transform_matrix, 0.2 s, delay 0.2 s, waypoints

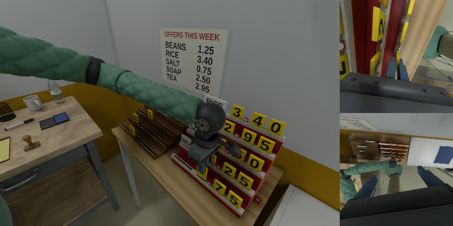R 654 -230 678, 0 0 -100, 0 -100 0, 110. L 547 -165 33, 0 0 -100, -95 30 0, 7. Camera 199 -256 474, 72 45 -53, 51 -86 -3
right matrix: 1.000 0.000 -0.002 0.654 0.000 -1.000 0.000 -0.230 -0.002 0.000 -1.000 0.678; gripper: 0.110
left matrix: -0.301 -0.954 -0.002 0.547 -0.954 0.301 0.002 -0.165 -0.001 0.003 -1.000 0.033; gripper: 0.007

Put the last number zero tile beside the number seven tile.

right matrix: 1.000 0.000 -0.002 0.654 0.000 -1.000 -0.001 -0.231 -0.002 0.001 -1.000 0.678
left matrix: -0.298 -0.954 0.001 0.547 -0.954 0.298 0.000 -0.165 0.000 -0.001 -1.000 0.020; gripper: 0.000
